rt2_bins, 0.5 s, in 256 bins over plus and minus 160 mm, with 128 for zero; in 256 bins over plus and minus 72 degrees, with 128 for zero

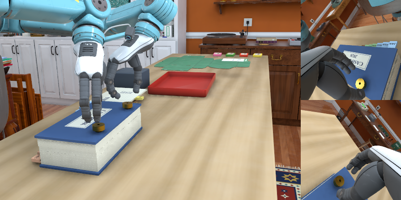R 568 -78 116, -1 0 -100, 31 -95 0, 48, tips 15 15 124, 23 78 125, 6 79 125. L 568 84 118, 0 0 -100, 51 86 0, 48, tips 15 -15 124, 24 -78 125, 7 -78 125. Base. Camera 865 -625 309, -30 91 -27, 95 31 -2

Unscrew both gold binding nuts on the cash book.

0 130 128 116 128 128 128 127 128 128 128 128 128 128 128 128 128 130 128 117 128 128 128 128 128 128 128 128 128 128 128 128 128 128 128 128
